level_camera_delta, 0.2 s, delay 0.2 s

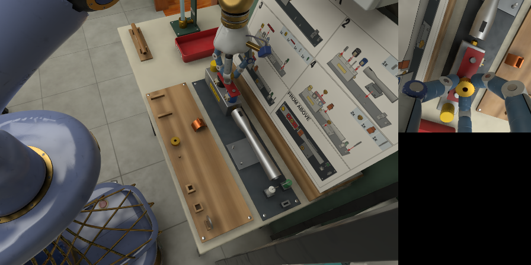R 92 478 456, 6 99 -11, -97 3 -25, 20, tips 0 -17 146, 16 9 146, -16 9 146. Base. Camera 593, 2 87 50, 100 -2 0

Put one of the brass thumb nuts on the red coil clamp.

R501504498504500503485t500509496i489493495m512492494
